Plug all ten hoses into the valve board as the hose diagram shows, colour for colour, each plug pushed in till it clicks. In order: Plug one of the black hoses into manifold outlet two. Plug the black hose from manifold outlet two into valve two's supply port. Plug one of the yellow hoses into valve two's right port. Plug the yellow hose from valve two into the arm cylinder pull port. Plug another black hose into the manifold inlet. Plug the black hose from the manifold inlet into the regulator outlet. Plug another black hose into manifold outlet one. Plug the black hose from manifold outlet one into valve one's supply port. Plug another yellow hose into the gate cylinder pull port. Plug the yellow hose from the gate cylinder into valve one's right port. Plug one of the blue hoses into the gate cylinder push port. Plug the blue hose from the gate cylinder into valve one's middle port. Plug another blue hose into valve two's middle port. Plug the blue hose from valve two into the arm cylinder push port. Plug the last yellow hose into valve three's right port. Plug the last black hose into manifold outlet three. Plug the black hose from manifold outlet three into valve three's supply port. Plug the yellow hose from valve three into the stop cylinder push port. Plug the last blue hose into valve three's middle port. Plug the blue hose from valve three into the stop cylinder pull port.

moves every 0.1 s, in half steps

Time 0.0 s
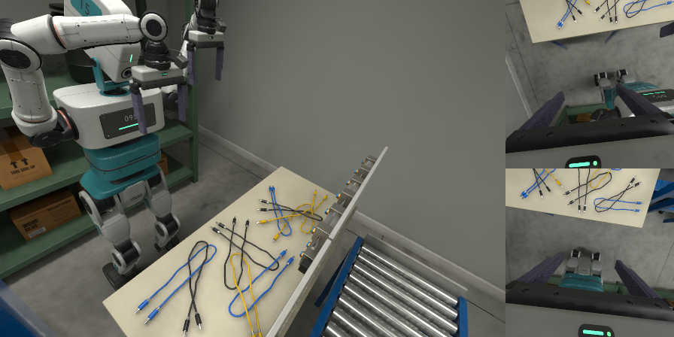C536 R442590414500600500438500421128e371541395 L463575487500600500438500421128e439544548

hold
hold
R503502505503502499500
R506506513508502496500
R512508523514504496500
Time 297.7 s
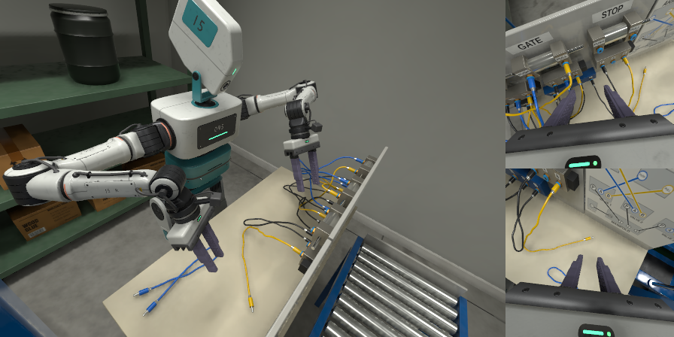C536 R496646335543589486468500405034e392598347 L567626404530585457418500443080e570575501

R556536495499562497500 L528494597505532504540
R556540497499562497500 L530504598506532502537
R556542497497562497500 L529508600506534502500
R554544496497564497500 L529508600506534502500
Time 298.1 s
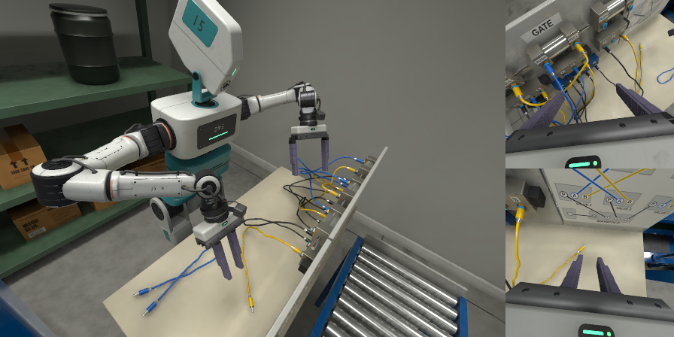C536 R509655335532588466429499430034e410592343 L573626425518586453406500465127e572584526

R554544496497564497500e619476494 L529508600508534502500e483538598
R554546496497560497500 L529508600508534502500e478538589
R550546495497556497500 L527508599506532502500e474540582
R540548492498546499500 L528510601506532502500e468532574
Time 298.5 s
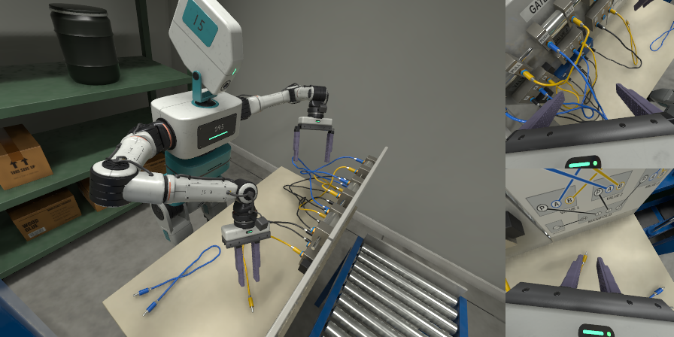C536 R520665334516587453405499468034e437589343 L579628447505588453400500490127e568593547

R529548488498532499500 L528508601506532500500e467528563
R516536488499516497500 L527506599506534500500
R507522490499506497500 L525506598506534500500
R502510494 L527506601506532500500
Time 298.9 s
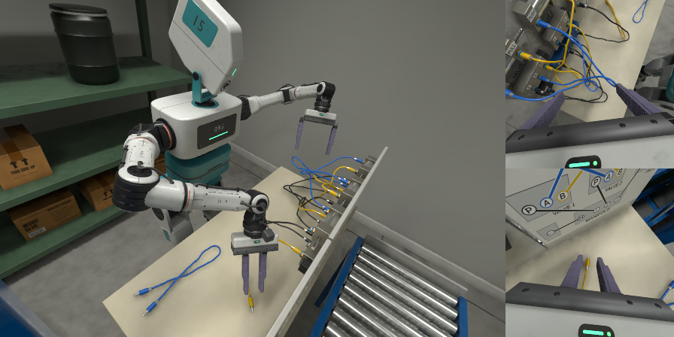C536 R524673331510587451402500479034e447593345 L585629470493590457401500516127e560600559

L527506599507532498500
L526506590505530497500
L522506576504526499500
L515504553504518499500
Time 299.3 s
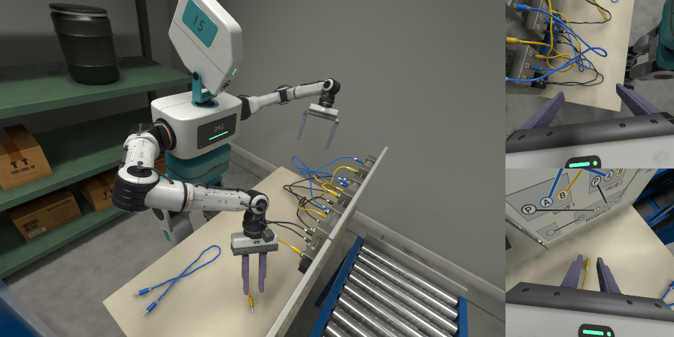C536 R524673331511587451402500479034e447593345 L590630488485591461407500536127e556603565

L510502528504508499500
L505502510503502499500
hold
L500500500
hold
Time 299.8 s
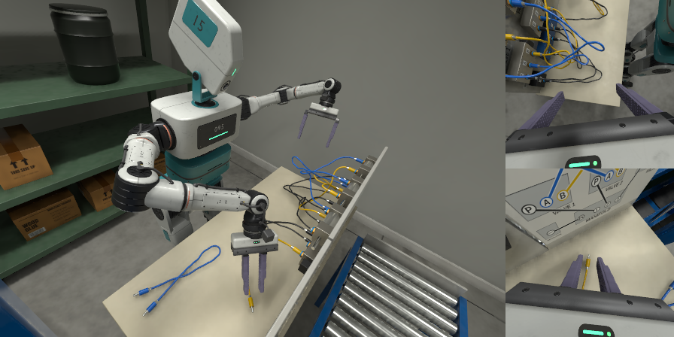C536 R524673331511587451402500479034e447593344 L591631491484591462408500538127e556604565

R500502500502500501497
R500512500
R500526500502500501500
R500546500504502501500
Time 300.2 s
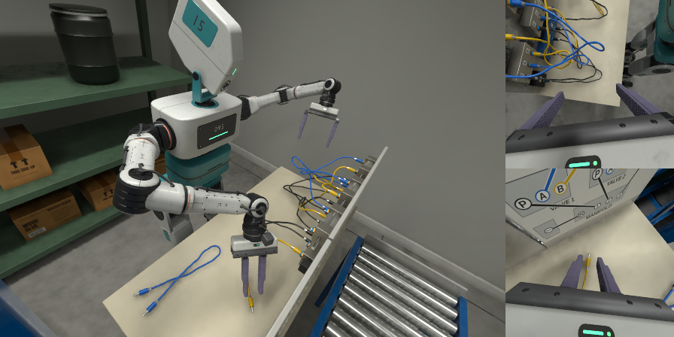C536 R524677331510587452402500479031e447594344 L591631491485591463408500538127e556603565

R500562500506502502500
R502560501
R500546500503500499500e508518501
R499530502
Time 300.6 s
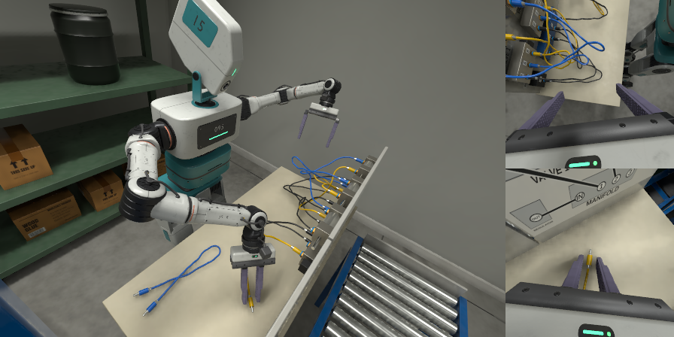C536 R524688331509589455402500480031e450600344 L591631490485591463408500538127e556603565

R500518500
R500508500
hold
R500500500500500500469
hold
